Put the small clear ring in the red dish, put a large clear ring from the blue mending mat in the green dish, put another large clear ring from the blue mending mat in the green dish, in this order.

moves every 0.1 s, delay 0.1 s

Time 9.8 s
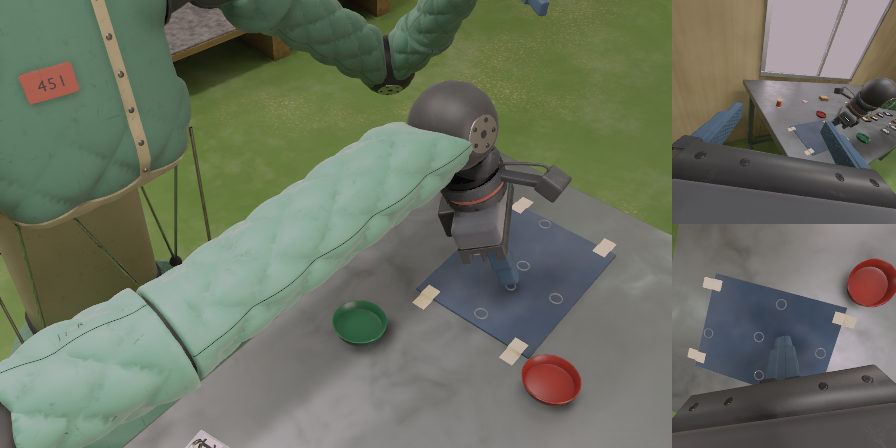C545 R548665395538592491478500403000e427629325 L577621471533511406406502467110e522716585

R500488496
R500493498
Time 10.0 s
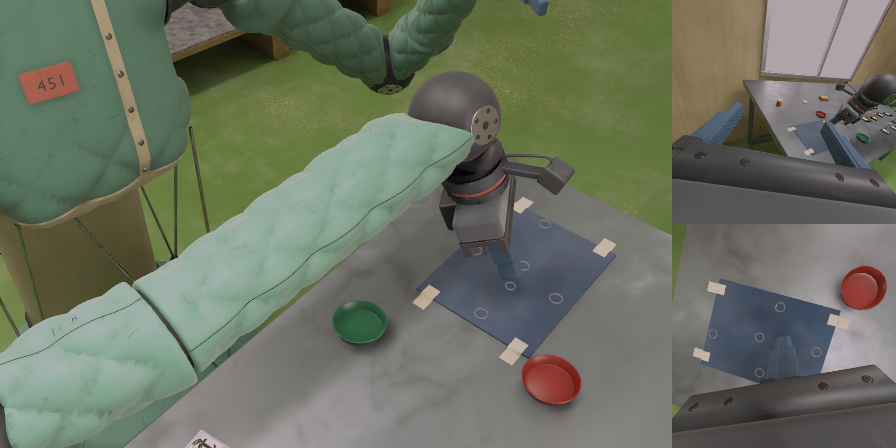C545 R549663394538592491478500403000e427628325 L577620471533511406406502467110e522716585

hold
hold
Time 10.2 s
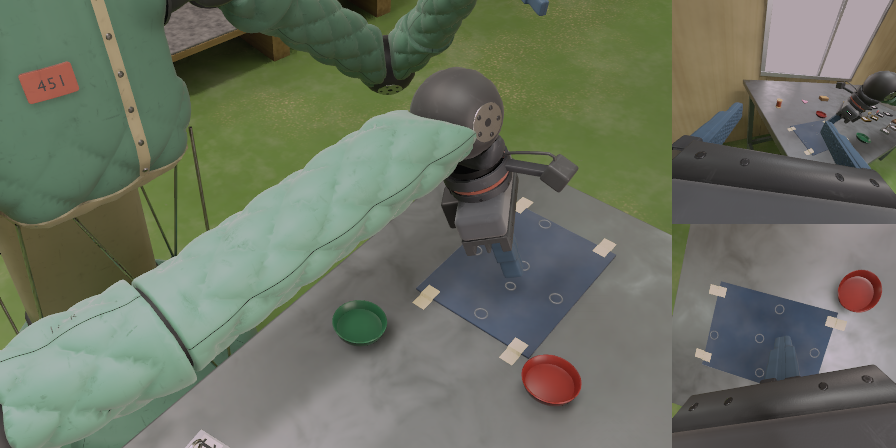C545 R549662394538592491478500403000e427627325 L577621471533511406406502467110e522716585

hold
R499500500500500500520
R500502500
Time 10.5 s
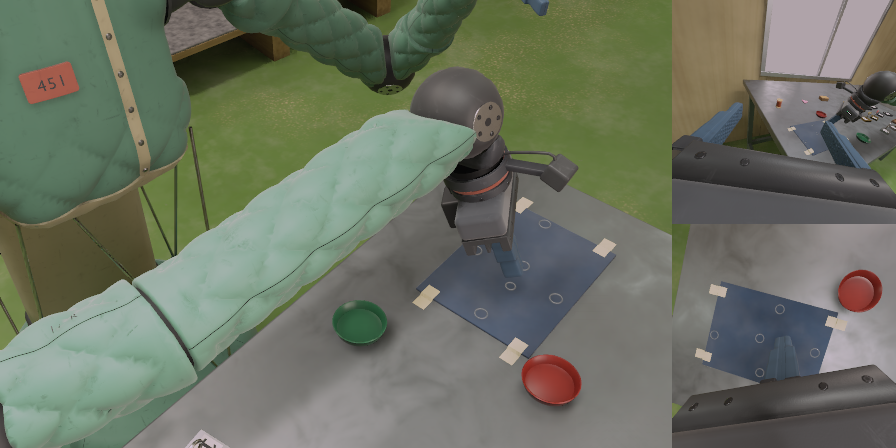C545 R549662394538592491478500403000e427627325 L577620471533511406406502467110e522716585

R501503501
R501503502
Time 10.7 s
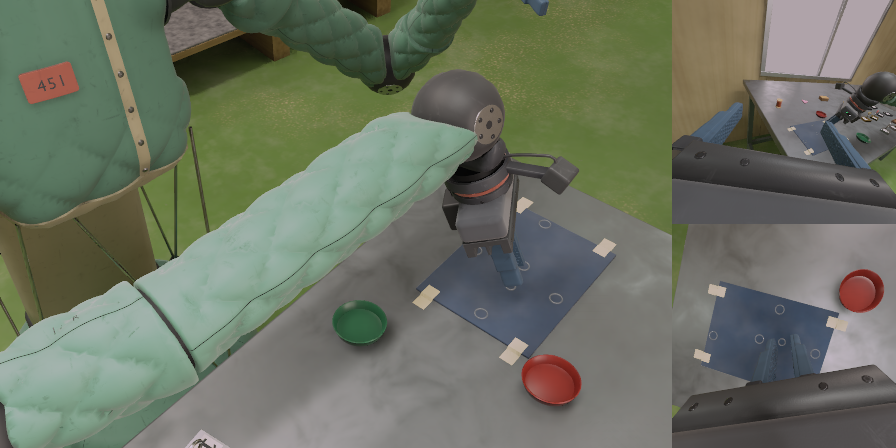C545 R549663394538592491478500403020e427628325 L577621471533511406406502467110e522716585

R501503502
R501503501
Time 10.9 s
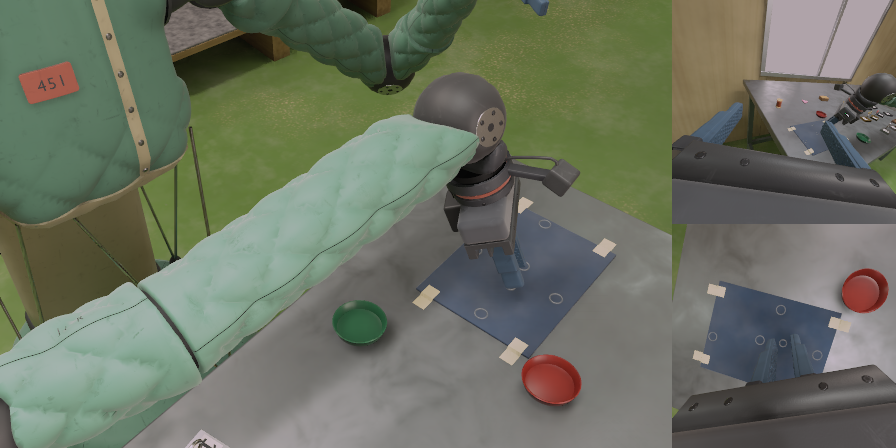C545 R550664395537592491478500403020e428629325 L577621471533511406406502467110e522716585

R501503501
R501503501
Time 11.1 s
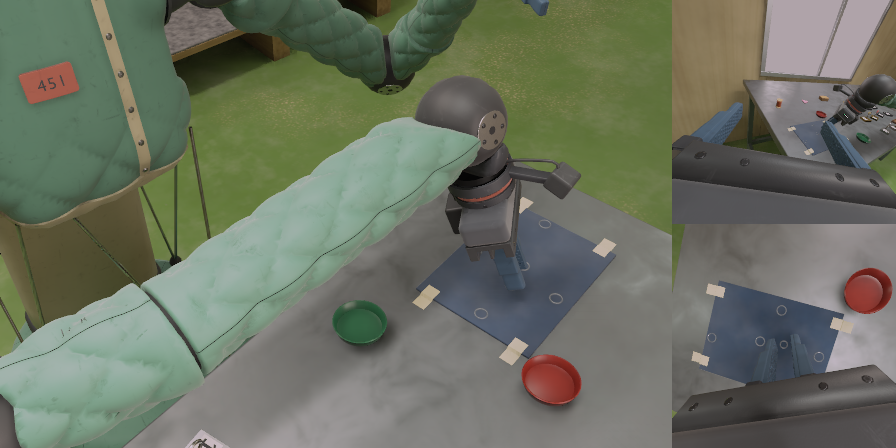C545 R550666395538592491478500403020e428629326 L577621471533511406406502467110e522716585

R501503501
R500504501
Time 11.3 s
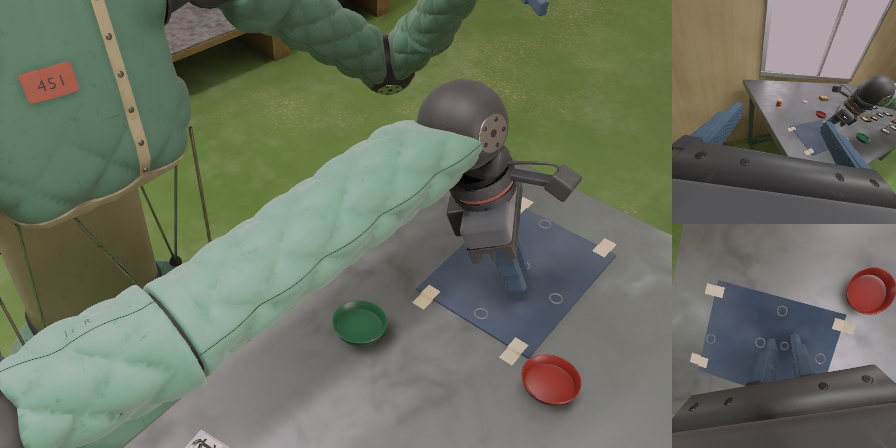C545 R551666395538592491478500403020e428629326 L577621471533511406406502467110e522716585

R500504501
R500504501
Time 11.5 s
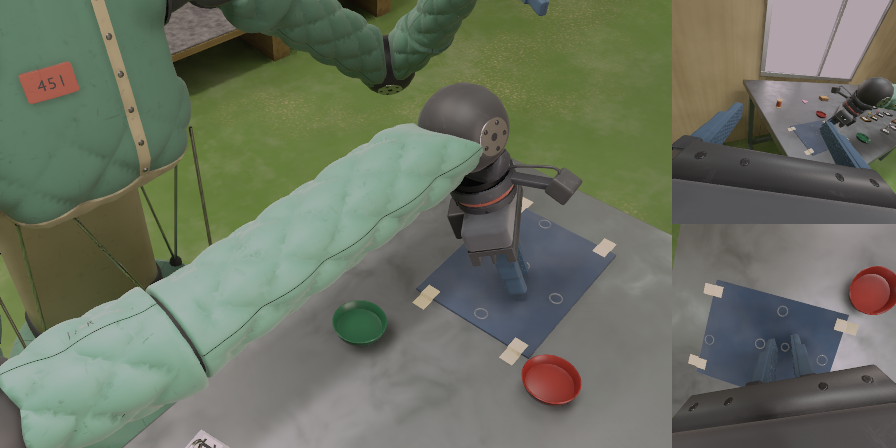C545 R551668395538592491478500403020e429630326 L577621471533511406406502467110e522716585

R499504501
R499504500
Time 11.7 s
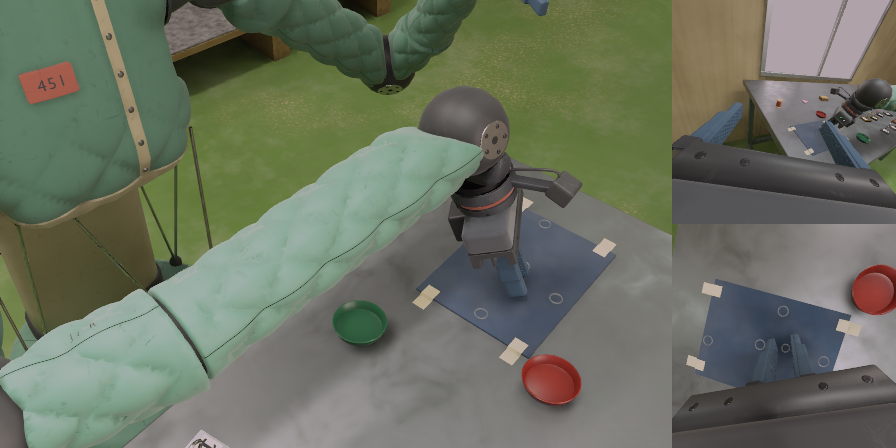C545 R551669395538592491478500403020e429631326 L577621471533511406406502467110e522716585

R499504500
R499498500
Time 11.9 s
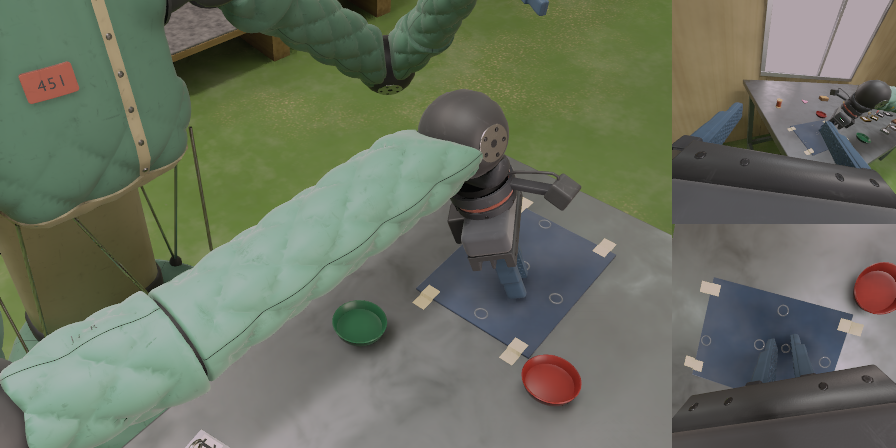C545 R551669395538592491478500403020e429631326 L577620471533511406406502467110e522716585

hold
hold
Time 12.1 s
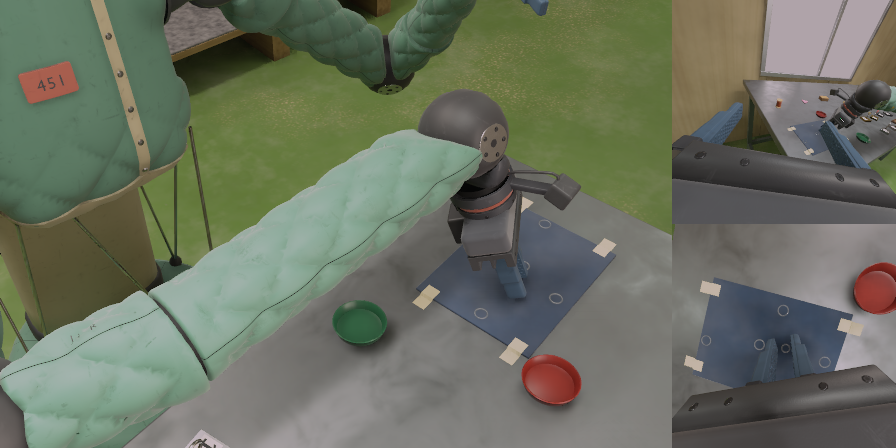C545 R551669395538592491478500403020e429631326 L577621471533511406406502467110e522716585

hold
hold
hold
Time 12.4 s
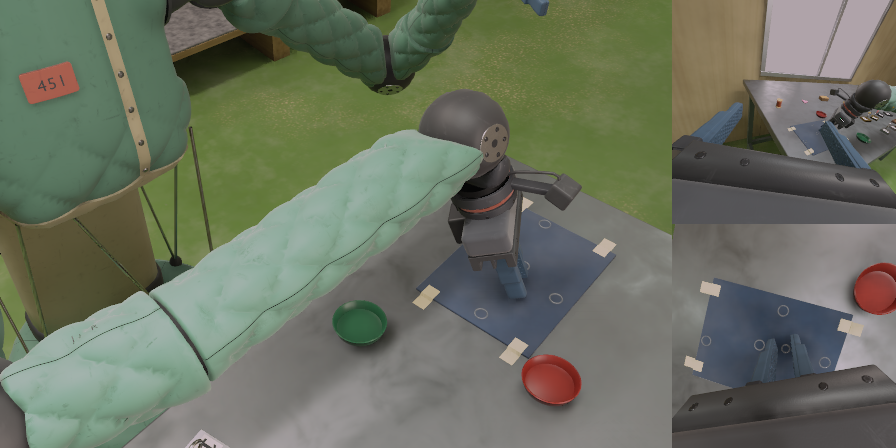C545 R551669395538592491478500403020e429631326 L577620471533511406406502467110e522716585

R499499500
R499500500500500499497
hold
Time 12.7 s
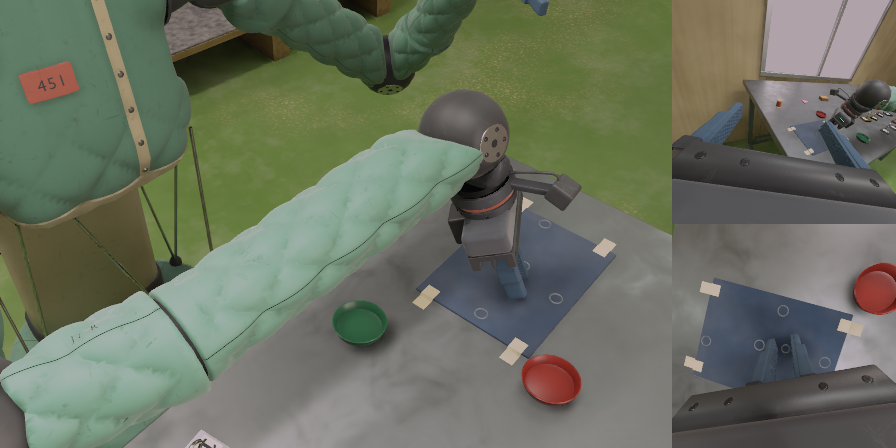C545 R551669395538592491478500403018e429631326 L577620471533511406406502467110e522716585

R498500500500500500497
hold
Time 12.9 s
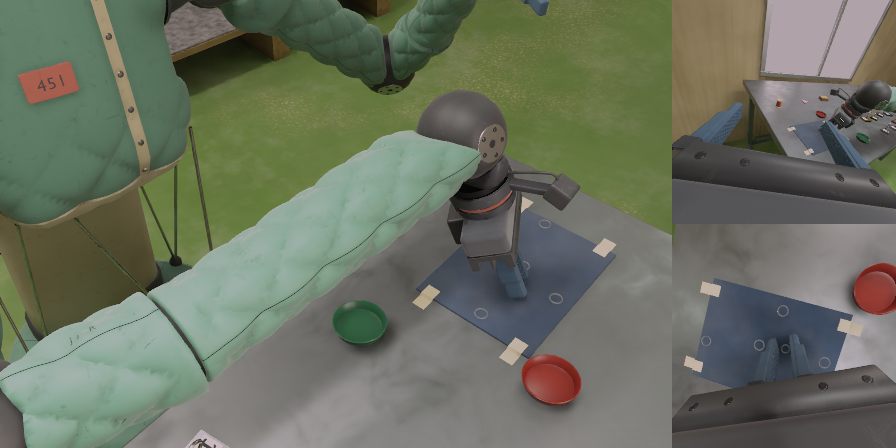C545 R551669395538592491478500403015e429631326 L577620471533511406406502467110e522716585

R499500500500500500497
hold
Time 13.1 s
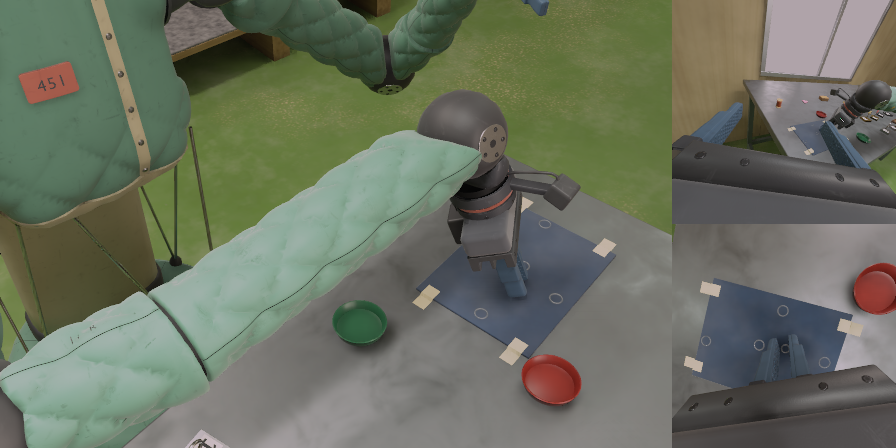C545 R551669395538592491478500403013e429631326 L577621471533511406406502467110e522716585

R499500500500500500497
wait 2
R499497500500500500496
R499492500500500500509
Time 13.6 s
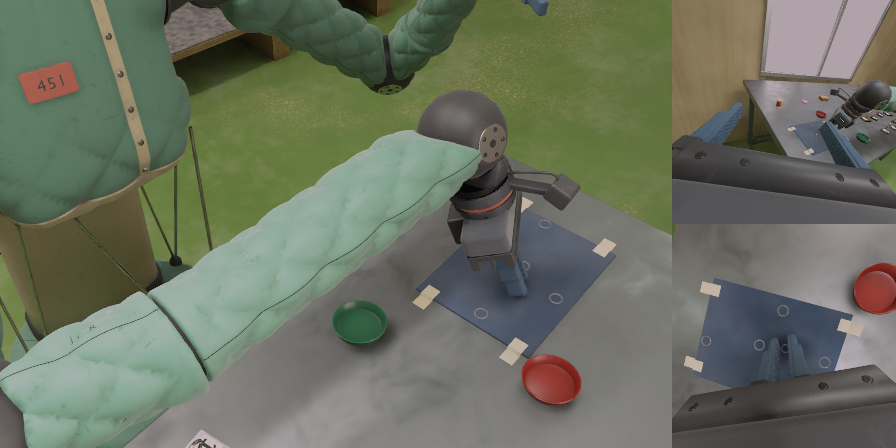C545 R551669395538592491478500403012e429631326 L577621471533511406406502467110e522716585

R499486499
R499483498
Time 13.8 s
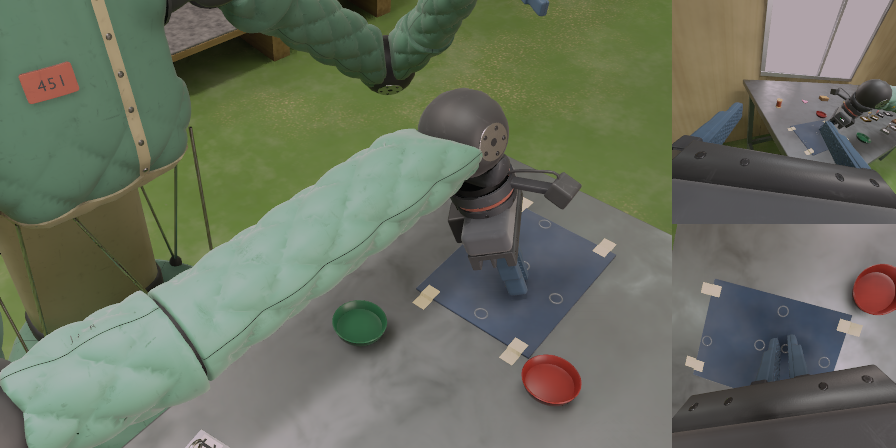C545 R551668395538592491478500403012e429630326 L577621471533511406406502467110e522716585

R499484496
R499488496
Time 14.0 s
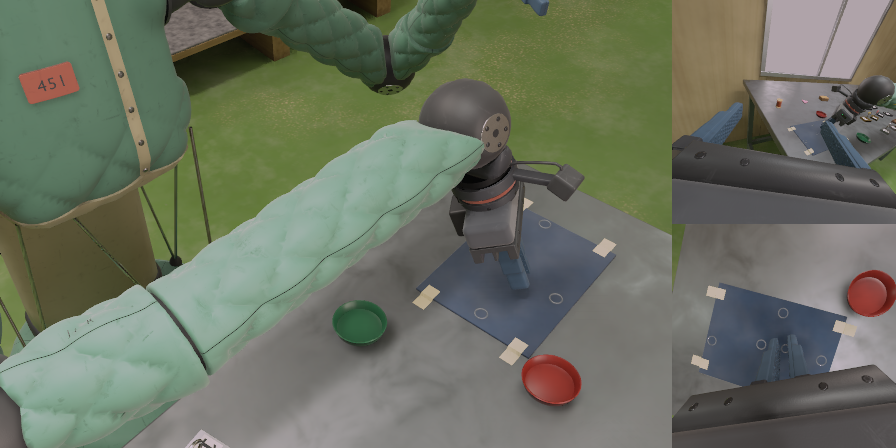C545 R551664395538592491478500403012e429628326 L577620471533511406406502467110e522716585

R499493497
hold
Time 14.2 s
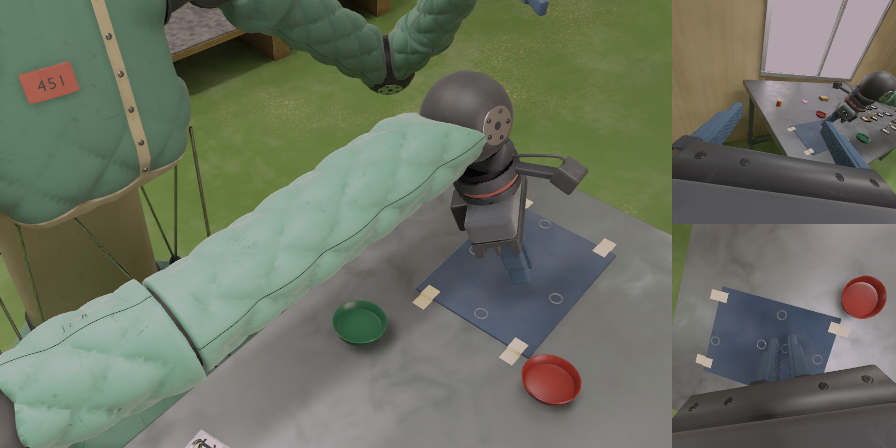C545 R551662394538592491478500403012e428628326 L577620471533511406406502467110e522716585

hold
hold
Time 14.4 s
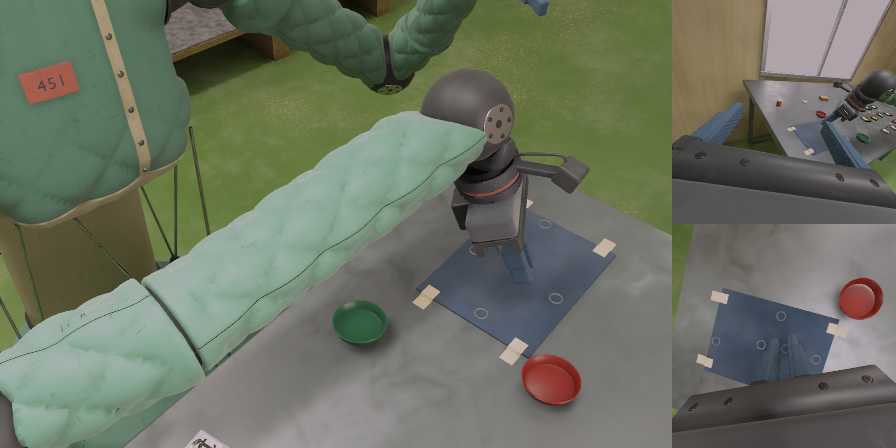C545 R551662393538592491478500403012e428628326 L577621471533511406406502467110e522716585

R499495494
R500492486500501500500
R502490474500504499500
